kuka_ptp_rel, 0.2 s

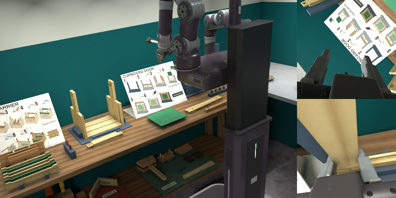R joints 15 72 18 89 -15 -57 1, 584 -281 153, 84 0 -54, -1 -100 -1, 44. L joints 6 -15 42 143 -43 -45 -119, 355 111 414, 68 -41 -61, -10 77 -63, 66. Torso joints 869. Base. Camera -989 1041 832, 79 -47 -38, -54 -84 -9

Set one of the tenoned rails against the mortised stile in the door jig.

R: PTP_REL {A1 0.01, A2 1.63, A3 -0.06, A4 -1.49, A5 0.01, A6 -0.07, A7 -0.03}
R: GRIP(34.4)
